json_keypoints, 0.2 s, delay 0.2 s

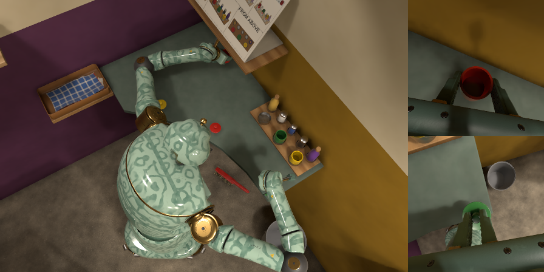R 450 -206 61, 24 0 -97, 2 -100 0, 15. L 621 482 71, 69 20 -70, 27 -96 -1, 51. Base. Camera -15 -384 1451, 22 34 -91, 88 -47 3
{"right": {"points": [421.2, -206.4, 177.8, 449.4, -188.8, 61.2, 450.2, -223.3, 61.3]}, "left": {"points": [538.2, 457.5, 154.7, 630.7, 447.6, 71.0, 611.3, 515.9, 71.6]}, "base": [0.0, 0.0, 0.000]}

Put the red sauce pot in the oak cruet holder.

{"right": {"points": [421.4, -206.9, 177.6, 449.8, -196.4, 61.0, 450.2, -216.5, 61.0]}, "left": {"points": [528.6, 391.1, 160.8, 619.7, 378.4, 77.1, 605.8, 442.1, 77.7]}}
